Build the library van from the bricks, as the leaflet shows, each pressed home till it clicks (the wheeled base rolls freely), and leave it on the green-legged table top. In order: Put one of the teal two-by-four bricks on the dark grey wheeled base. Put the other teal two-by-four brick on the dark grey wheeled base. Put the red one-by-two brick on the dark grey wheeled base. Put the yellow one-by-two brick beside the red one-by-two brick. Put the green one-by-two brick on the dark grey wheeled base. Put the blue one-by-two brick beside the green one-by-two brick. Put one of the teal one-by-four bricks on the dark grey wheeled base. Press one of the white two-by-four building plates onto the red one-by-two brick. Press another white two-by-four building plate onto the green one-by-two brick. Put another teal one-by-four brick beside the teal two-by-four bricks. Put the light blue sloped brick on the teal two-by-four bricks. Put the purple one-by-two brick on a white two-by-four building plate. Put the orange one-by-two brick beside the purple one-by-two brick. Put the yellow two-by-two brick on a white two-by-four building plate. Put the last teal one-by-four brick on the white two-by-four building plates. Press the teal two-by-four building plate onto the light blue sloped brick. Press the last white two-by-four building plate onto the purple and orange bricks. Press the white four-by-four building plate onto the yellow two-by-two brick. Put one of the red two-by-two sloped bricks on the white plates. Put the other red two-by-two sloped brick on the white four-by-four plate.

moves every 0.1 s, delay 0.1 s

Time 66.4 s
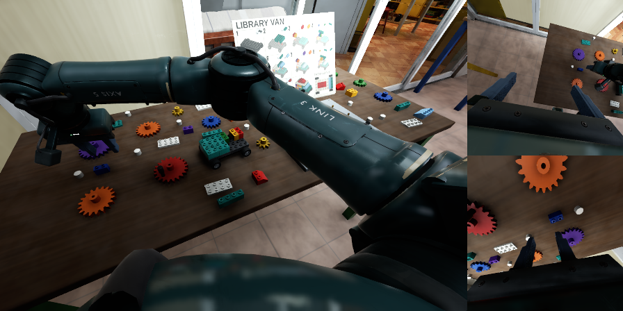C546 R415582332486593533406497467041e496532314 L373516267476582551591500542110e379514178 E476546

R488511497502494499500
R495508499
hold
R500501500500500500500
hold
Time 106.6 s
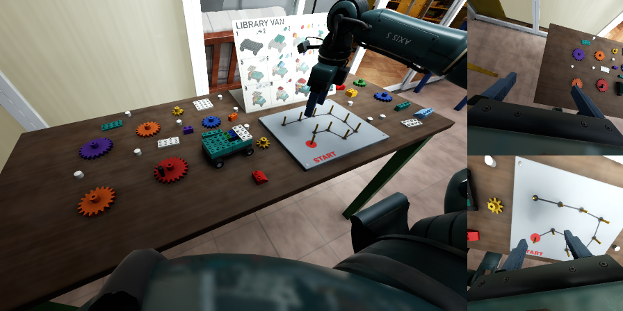C546 R559574369500600500567500574074e606531311 L373516267476582551591500542110e379514178 E476546

R523500506500514499500
R516501504500510499500
hold
R502500500500501500500
hold
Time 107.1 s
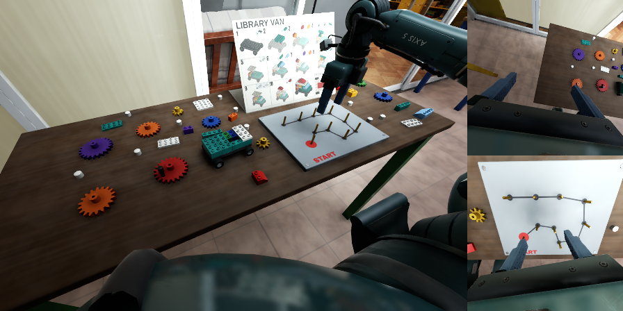C546 R568574371500600500580500560074e608531309 L373516267476582551591500542110e379514178 E476546

hold
B501498499
B504495495
B507490490
B511484484
B514478480
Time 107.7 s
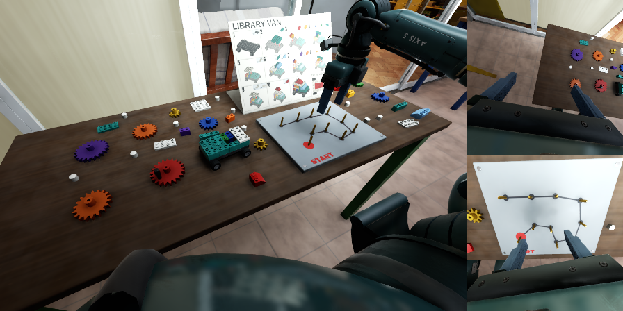C546 R568574371500600500580500561074e610531309 L373516267476582551591500542110e380514180 E476546

B517474475
B519470471
B521467469
B523465467
B523464465
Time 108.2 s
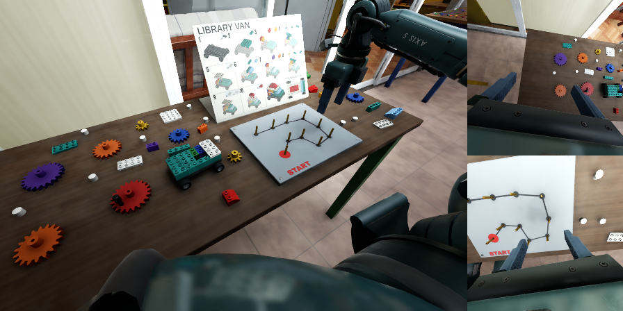C546 R568574371500600500580500561074e610531310 L373516267476582551591500542110e380514182 E476546

B523463465
B523463465
B523465466
B521468469
B519471472
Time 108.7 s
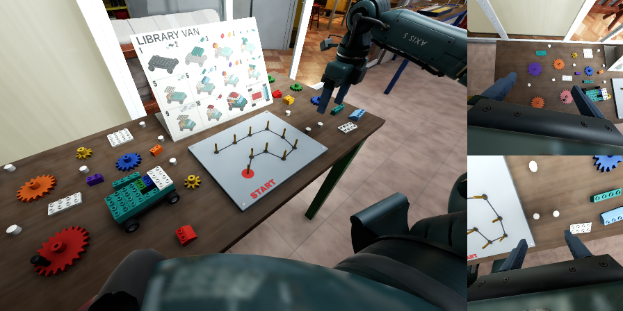C546 R568574371500600500580500561074e610531309 L373516267476583551591500542110e380514181 E476546

B516474475
B514479479
B511484485
B507489490
hold
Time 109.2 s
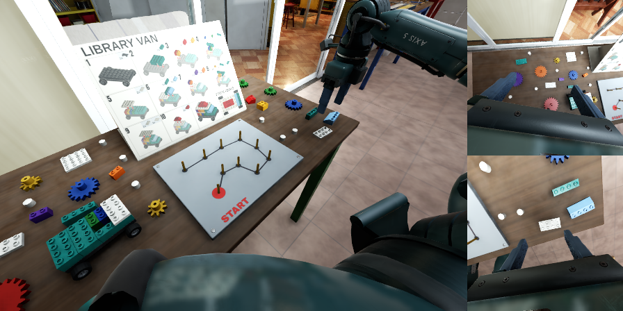C546 R568574371500600500580500561074e609531309 L373516267476583551591500542110e379514178 E476546

hold
hold
hold
hold
hold
